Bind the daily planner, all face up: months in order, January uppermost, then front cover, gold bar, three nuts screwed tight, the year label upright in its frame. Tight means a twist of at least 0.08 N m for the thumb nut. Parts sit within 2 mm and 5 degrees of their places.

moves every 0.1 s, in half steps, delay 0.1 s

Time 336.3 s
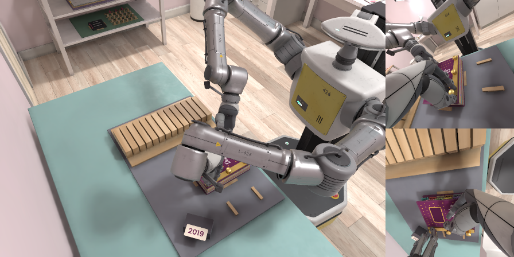C548 R518692403479518404504598518000t517539634i517563635m507547580r489543571e522615519 L512696372500600502449501414010t516466634i526441636m507440635r489453560e581651351

L503498500497456500500
L502498499497430500500t500500499i500499500m500498500e553482457
L499498498500404500500t500501500i500498500m500497500
L500496500501390502500t499504500i500493500m500493500r500501502e596462441
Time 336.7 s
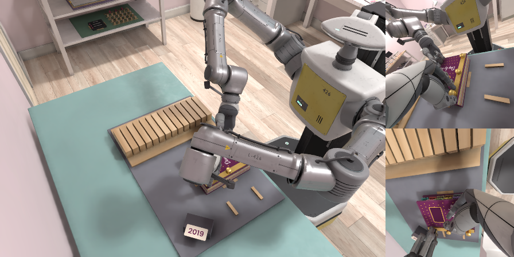C548 R518692403479518404504598518000t517539634i517563635m507547580r489543571e522615519 L512696372500600499478500403013t515469635i526440636m506439635r489453560e588648345

L502498499501390502500t499507500i500489500m501490500r500502505
L502498499501394502500t499504500r500501506e586442473
L500498500500400503500t500500499i500495500r500501506
Rm500503504 L500498500500408503500t501497500r500501505e555424512
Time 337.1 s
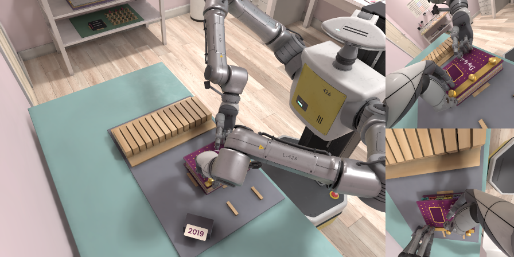C548 R518692403479518404504598518000t517539634i517563635m507547580r489543571e522615519 L511696372501600500553499415029t514474635i526429636m506429635r489455565e607638336

L500498500500416503500t501497500r500502504
L502498499500420503500e521406554
Rm499503503 L500498500500422503500
L502496499498424504500r500500501e496412577
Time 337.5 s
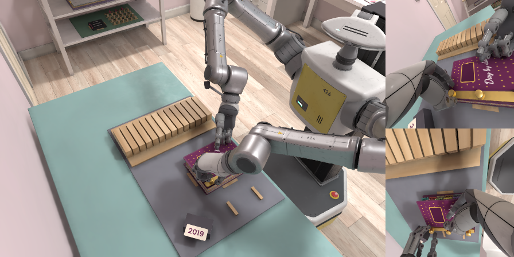C548 R518692403479518404504598518000t517539634i517563635m507547581r489543571e522615519 L511696372502600500593499463027t515471634i526428636m507428635r489457571e616621342

L503498500498426501500e492458540
L503500500498422501500e486506500
L500502497498410501500e471514504
L499500496498400501500
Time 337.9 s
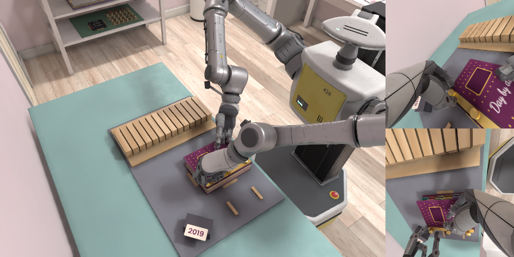C548 R518692403479518404504598518000t517539634i517563635m506547581r489543571e522615518 L512696372501600501598499519027t515471634i526428636m507428635r489457571e615611350

Rm500503502 L500498500497394500500
L501496502497390500500e421472593
L500498500497388500500
L502498499496386498500
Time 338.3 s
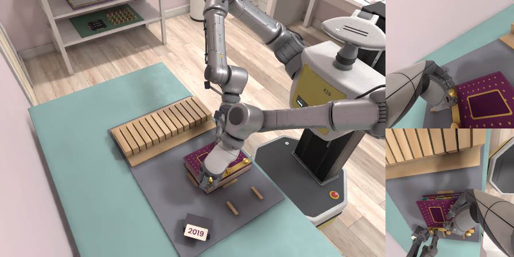C548 R518692403479518404504598518000t517539634i517563635m506547580r489543571e522615518 L511696371500600502558499582027t515471634i526428636m507428635r489457571e604608362

L503498500496384498500e413516594
L503498500498384497500
L502498503498386497500
L504500502498394497500e428552554
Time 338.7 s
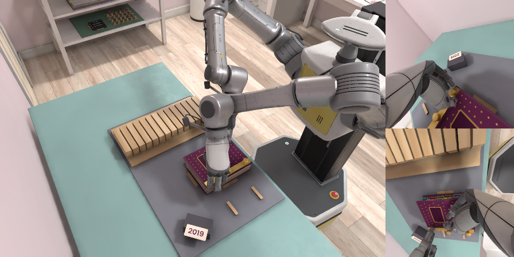C548 R518692403479518404504598517000t517539634i517563635m507547580r489543571e522615518 L512696371499600501477499597027t515471634i526428636m507428635r489457571e587610379

L503500500498412497500
L501500502500438497500
L501500502500470497500
hold
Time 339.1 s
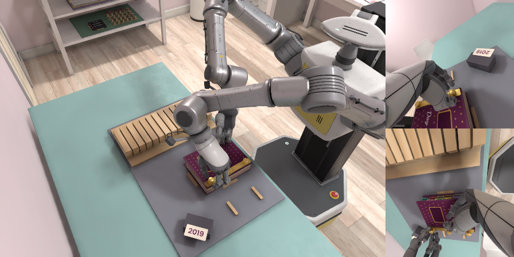C548 R518692403479518404505598517000t517539634i517563635m507547580r489543571e522615518 L512696371500600500423500564027t515471634i526428636m507428635r489457571e576619387

Rm500502503 L502498499500500500500
hold
Lt501497500i500504500m500503500
Lt501495500i500506500m500505500
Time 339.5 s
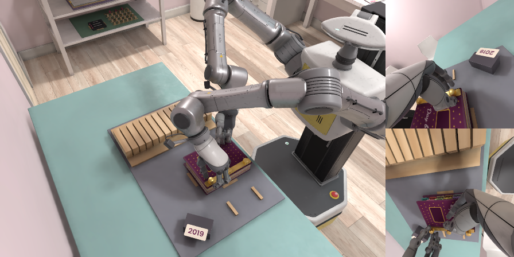C548 R518692403479518404504598517000t517539634i517563635m507547580r489543571e522615518 L512696371500600500421500561027t515471634i526428636m507428635r489457571e575619387

Lt501495500i500506500m500505500
Lt501495500i500506500m500505500
Lt501496500i500506500m500505500
Lt500501500i500506500m500505500
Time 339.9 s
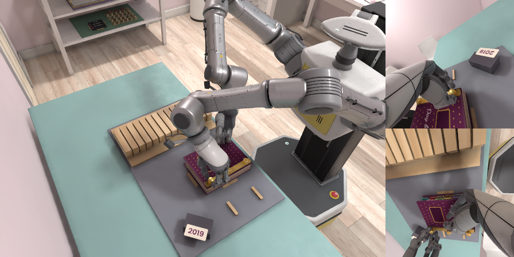C548 R518692403479518404504598517000t517539634i517563635m507547580r489543571e522615519 L512696371500600500421500561015t516466634i526435636m507434635r489457571e575619387

Li500503500m500505500
Lt500498500i499503499m500501500
L502500499t501492498i499504498m500501499r500500499
Lt501488497i499505498m500502498r500500497
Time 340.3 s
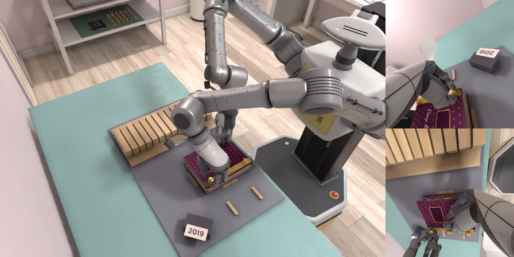C548 R518692403479518404504598518000t517539634i517563635m507547580r489543571e522615519 L512696371500600500421500561012t516466635i526439636m507438636r489457571e575619387

L502498499500510500500t501489497m500503498
L502498499500532500500t501490497i499506498r500500497
L502498499500560500500t501490497r500500497e529470489
Rm499503502 L502498499500590500500t501489497m500504498r500500497
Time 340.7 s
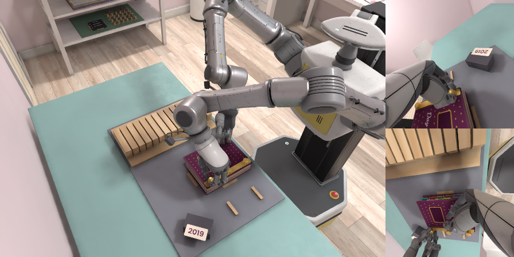C548 R518692403479518404504598517000t517539634i517563635m507547580r489543571e522615519 L512696371500600500432500573010t516465634i526439636m507438635r489457568e577618386

L502498499500608503500t501488497r500500497
L502498499501614502500t501487496i498507498m500505498r500499497e573458441
L502498499501616502500t501487496r500499497
L500498500501616502500t501487496r500499497
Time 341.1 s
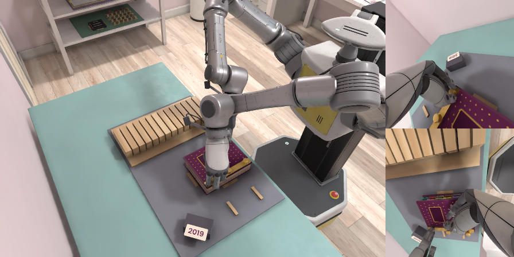C548 R518692403479518404504598517000t517539634i517563635m506547580r489543571e522615519 L511696371501600500503500600010t516465634i526439636m507438635r489456564e589608378

L500498500501614502500t501487496r500499498e580504406
Rm500502503 L500498500501614502500t501487496r500499498
L501498502503610500500t501487496r500498499e571530407
L501498502504606502500t501487497
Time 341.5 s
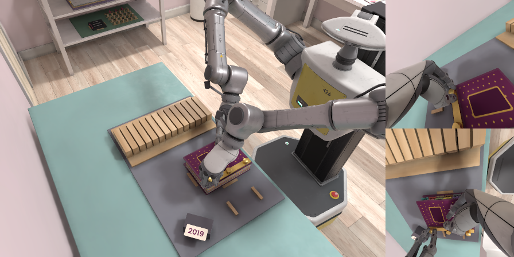C548 R518692403479518404504598518000t517539634i517563635m506547580r489543571e522615519 L511696371501600499577500564010t516464634i526439636m507438635r489455561e605608360

L501498502504600502500t501488497e547532439
L501498502504594502500t501488497
L500498503501586502500t501488496e518548453
L500498503501580502500t501488496
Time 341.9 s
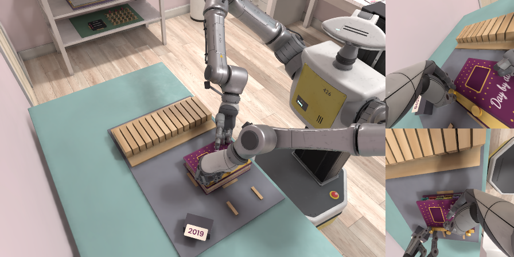C548 R518692403479518404504598518000t517539634i517563635m507547580r489543571e522615519 L511696371501600499600499497010t516464635i526439636m507438635r489453560e616614346

L501498502503578500500t501487496
L502498503502578499500t501487496
L502498503502582499500t501487496
L502498503502588499500t501487496i499506498
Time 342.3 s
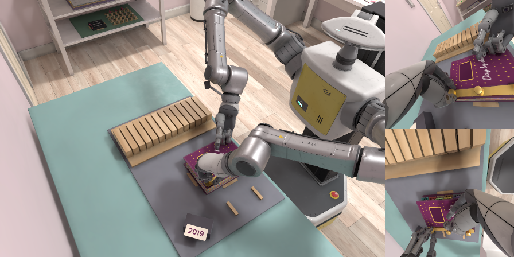C548 R518692403479518404504598518000t517539634i517563635m507547580r489543571e522615519 L511696372500600499582500443010t516464634i526440636m507438635r489453560e616629336

L502498503502596499500t501487496e430572501
Rm500503503 L502498503499604498500t501487496
L502498503499608498500t501487496e400554542
L502498503500612497500t501487496
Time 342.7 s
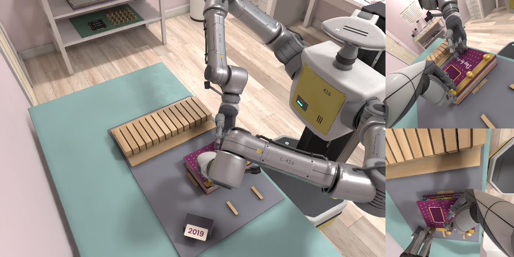C548 R518692403479518404504598518000t517539634i517563635m507547580r489543571e522615519 L512696372499600500524500403010t516464634i526440636m507438635r489453561e603644335

L502498503498606497500t501487496e393532574
L502498503498590497500t501487496e414512576
L504498502498562497500t501487496
L504498502496530498500t501487496
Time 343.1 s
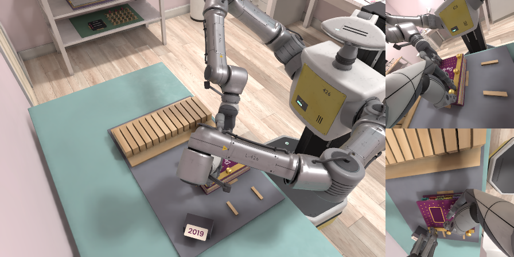C548 R518692403479518404504598518000t517539634i517563635m507547580r489543571e522615519 L512696372499600502456501410010t516465634i526440636m507439635r489453561e584650347

Lt501487496i499505498
Lt501487496
Lt501486496
Lt500492498i499502499m500502499
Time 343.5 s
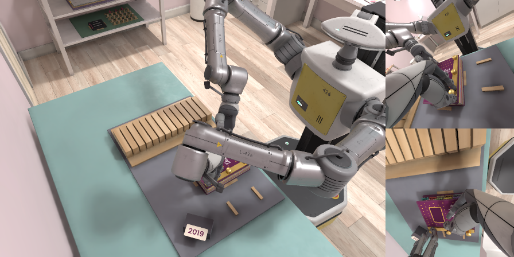C548 R518692403479518404504598518000t517539634i517563635m507547580r489543571e522615519 L512696372499600501449501414010t516465634i526441635m507439635r489453561e581651351

L503496500498494497500t500499500i499500500m500501500
L501496502498482497500t500501500i500499500m500499500
L501498502497464500500e523490481
L503498500498438501500t500500499i500499500m500499500
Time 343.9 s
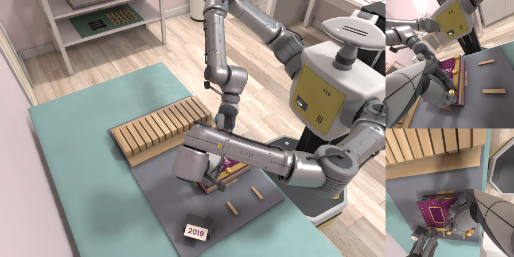C548 R518692403479518404504598518000t517539634i517563635m507547580r489543571e522615519 L512696372500600501457501410013t515468635i526439636m507438635r489453561e582651350

L502496499498410501500t500500499i500499500m500498500e577476443
L502498499500394500500t500503500i500496500m500495500
L502498499501390502500t499507500i500490500m500491500r500502505e597456450
L502498499501392502500t499505500r500501506
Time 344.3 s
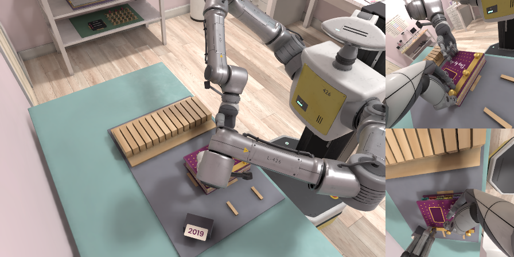C548 R518692403479518404504598518000t517539634i517563635m507547580r489543571e522615519 L512696372501600499521499402018t515470634i526437636m507434635r489453561e596645339

L502498499501400502500t500501500r500501506e577436487
L500498500500406503500t500497500r500501505
L500498500500412503500r500502504
Rm499503503 L500498500500418503500r500501503e525410546
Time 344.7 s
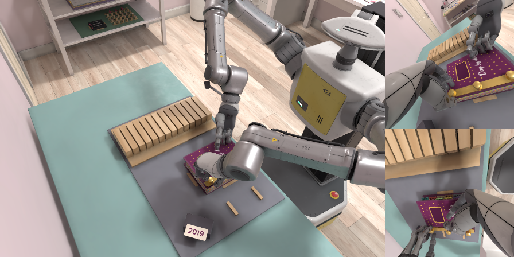C548 R518692403479518404504598518000t517539634i517563635m507547580r489543571e522615519 L511696372501600500580499440027t515472634i526429636m507428635r489456569e612631336

L500498500500422503500
L501498502498426501500r500500501
L503498500498426501500e493444552
Rm500503503 L503500500497422502500e488494511
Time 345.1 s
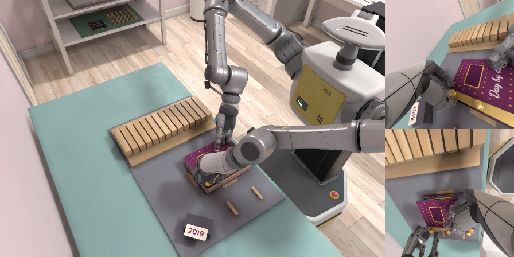C548 R518692403479518404504598518000t517539634i517563635m506547580r489543571e522615518 L511696372501600501600499493026t515471634i526429636m507428635r489456571e616613348

L502500499497414502500e476516500
L499500498498404501500
L497498500498394501500
L500498500497390500500e424472586
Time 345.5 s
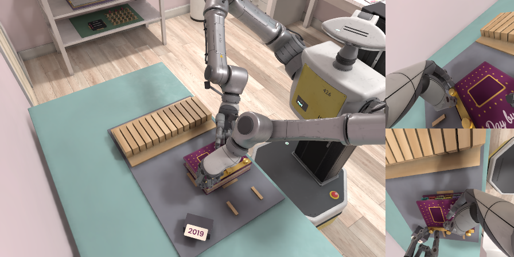C548 R518692403479518404504598518000t517539634i517563635m506547580r489543571e522615519 L511696371500600502583499555026t515471634i526429636m507428635r489457571e612611352

L502498499497388500500
L502498499496386498500e413492602
L503498500496384498500
L502498503498384497500
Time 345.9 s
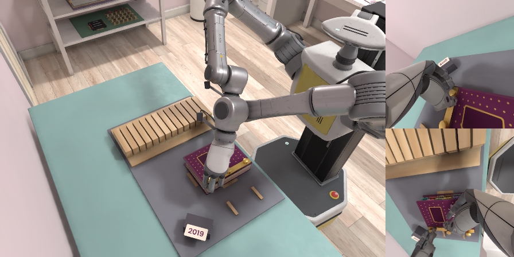C548 R518692403479518404504598518000t517539634i517563635m507547580r489543571e522615518 L511696371499600501515499599026t515471634i526429636m507428635r489457571e597607369

L503498500498386497500
L503500500498390497500e423552560
L502500503498406497500
L502500503500428497500
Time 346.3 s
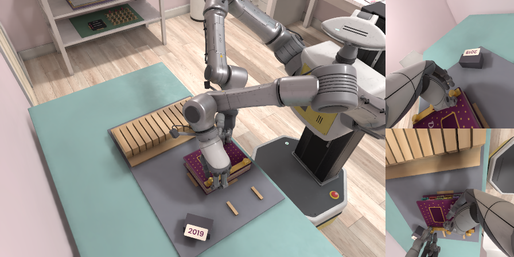C548 R518692403479518404504598518000t517539634i517563635m507547580r489543571e522615518 L512696371499600500438499579026t515471634i526429636m507428635r489457571e581614383

L503498500500460497500
hold
Rm500503502
hold
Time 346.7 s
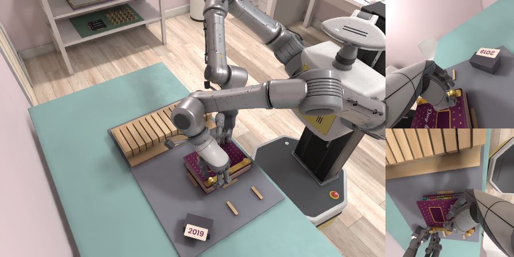C548 R518692403479518404504598518000t517539634i517563635m507547580r489543571e522615519 L512696371500600500421500561026t515471634i526429636m507428635r489457571e576620386

hold
Rm500502503
Lt500497500i500503500m500502500
L500500500t501495500i500506500m500504500
Lt501495500i500506500m500504500
Lt501495500i500506500m500505500
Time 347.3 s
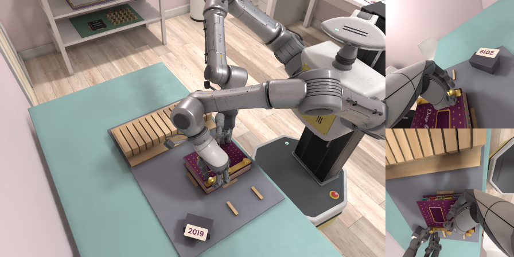C548 R518692403479518404504598518000t517539634i517563635m507547580r489543571e522615519 L512696371500600500421500561019t516467634i526433636m507431635r489457571e575620386

Lt500500499i500506500m500505501
Rm499502503 Lt500500499i500507499m500505500
Li500507500m500505500
Lt500501500i499501499m500506499
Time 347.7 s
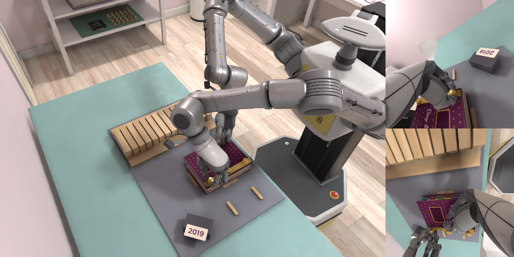C548 R518692403479518404504598517000t517539634i517563635m507547581r489543571e522615519 L512696371500600500421500561013t516467634i526439636m507437636r489457571e575620387

Lm500503500
Lt500495499i499505498m500501499
Rm500503502 Lt501491498i499508498m499503497r500500497
Lt501492498
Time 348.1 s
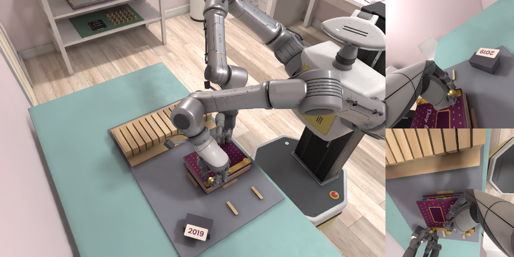C548 R518692403479518404504598518000t517539634i517563635m506547581r489543571e522615519 L512696371500600500421500561012t516467634i526440636m507439636r489457571e575620386

L500498500498506501500t500493498r500500497
L500498500498526501500t500493498m500503499r500500497
L502498499500550500500t500493498r500500497
L502498499501580502500t500492498i498507498m500504499r500500497e541460478
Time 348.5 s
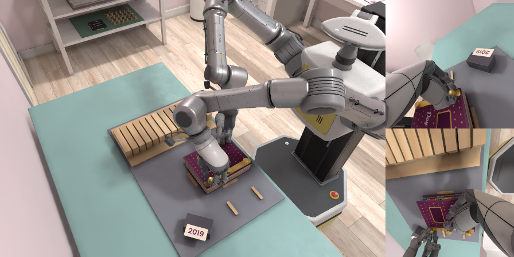C548 R518692403479518404504598518000t517539634i517563635m507547580r489543571e522615519 L512696371500600500430500571010t516466634i527441636m506439635r489456567e576619386

L502498499501604502500t500490497i498508497r500499497
L503498500500614500500t500490497m500505498r500499497
L500498500500616500500t500489497r500499497e572468432
L500498500501616502500t500490497r500499498
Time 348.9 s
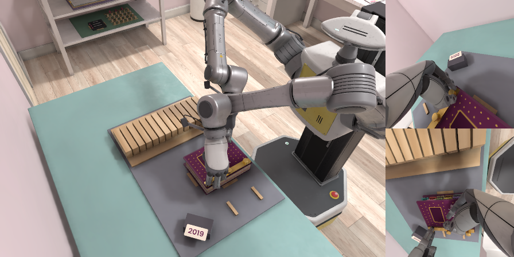C548 R518692403479518404504598517000t517539634i517563635m507547580r489543571e522615519 L511696371501600500497500600009t516466633i526442636m507440635r489455563e588610378

L503498500501614502500t500490498r500499498
L503498500501614502500t500490498i498507498r500499499e579516404
L501498502503612500500t500490497r500499499
L504498502503608500500t500490497e567536418
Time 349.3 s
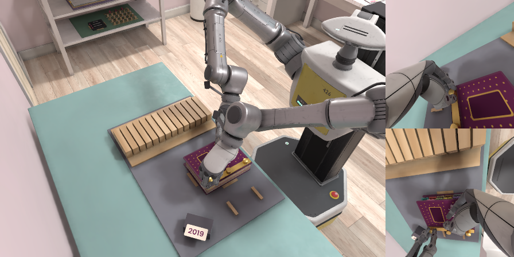C548 R518692403479518404504598518000t517539634i517563635m507547580r489543571e522615519 L511696371501600499573500569009t516465634i527442636m507439635r489454560e604608361

L503498500504602502500t500490497i497508497
L503498500504594502500t500491498e538530450
L503498500503588500500t500491498
L501498502501582502500t500491498
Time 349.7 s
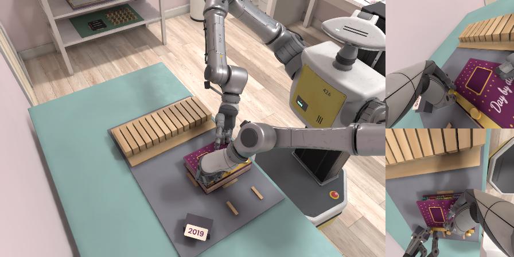C548 R518692403479518404504598518000t517539634i517563635m507547580r489543571e522615519 L511696372501600499600499503009t516465634i526441636m507439635r489454560e616614347

L500498500503578500500t500491497m500505498
L502498499503578500500t500490497
L503498500503580500500t500490497
Rm499502503 L503498500502586499500t500490497e454584477
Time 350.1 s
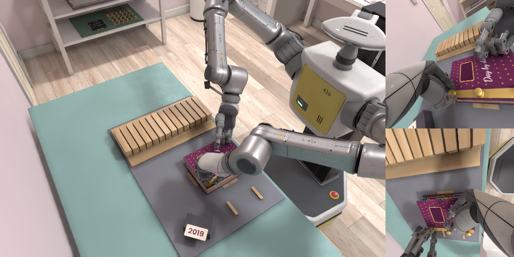C548 R518692403479518404504598518000t517539634i517563635m507547580r489543571e522615519 L511696372500600499585500447009t516466634i526442636m507439635r489454560e616626338

L501498502500592497500t500490497
L501498502502600499500t499490497e416570513
L503498500502608499500t499490497
L503498500500612497500t499490497e392548555
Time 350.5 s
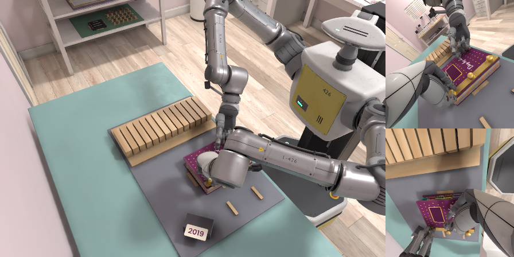C548 R518692403479518404504598518000t517539634i517563635m506547581r489543571e522615519 L512696372499600500531500405009t516466634i526442636m507439635r489454560e605642335

L501498502499610498500t499490497m500504498
Rm500503503 L501498502498594497500t499490497
L501498502498572497500t499490497e428516564
L501498502498540497500t499490497
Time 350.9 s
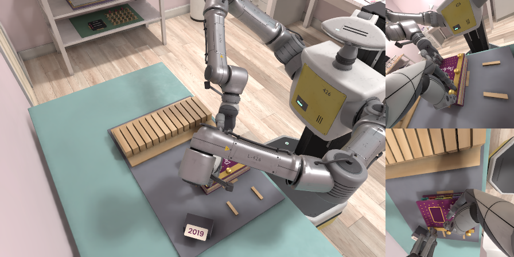C548 R518692403479518404504598518000t517539634i517563635m506547581r489543571e522615518 L512696372499600501459500409009t516466634i526442636m507439635r489454560e585651346

Lt499490498i498509497m500503499
Rm500503502 Lt499489497
Lt499489497
Lt499489497
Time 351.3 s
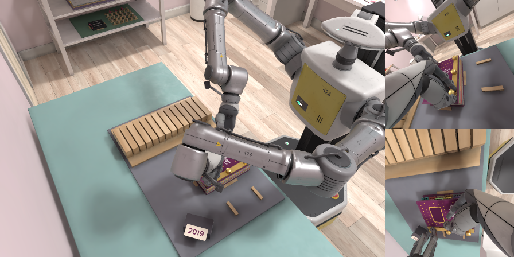C548 R518692403479518404504598518000t517539634i517563635m506547580r489543571e522615518 L512696372500600501449500414009t516466634i526442636m507439635r489454560e581651351

Lt499489497
Rm500502503 Lt499489497
L502496503t499489497
Lt499489497
Lt499489497
Lt499489497
Lt499489497i498508497
L501496502500498500500t499495499i499504499m500501500
L501496502500494500500t500500499i500499500m500499500
